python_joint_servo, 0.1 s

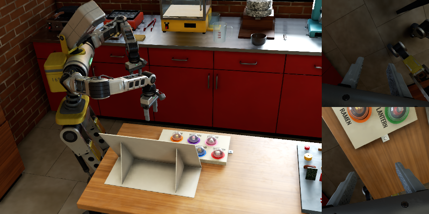R joints 117 52 -124 108 -78 74 77, 424 -249 992, 0 0 -100, -47 -88 0, 75. L joints 102 52 -106 130 -89 80 22, 330 172 973, 0 0 -100, -82 -57 0, 45. Torso joints 442. Base. Camera 514 -1775 2034, -2 84 -55, 100 -2 -7
right.servo_j([2.050, 0.911, -2.166, 1.891, -1.353, 1.293, 1.347])
right.gripper.move(0.075)
left.servo_j([1.780, 0.900, -1.858, 2.262, -1.547, 1.397, 0.377])
left.gripper.move(0.045)
torso.move(0.442)
base.move(0.000, 0.000, 0.000)

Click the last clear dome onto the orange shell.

finish()
